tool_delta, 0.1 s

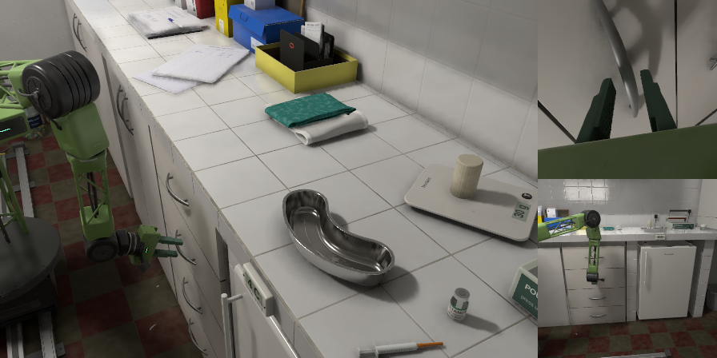R -282 984 1103, 79 47 40, -42 88 -21, 34. Base. Camera 1059, 0 55 83, 100 1 0

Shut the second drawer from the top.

R500501458500500500540 B500500500
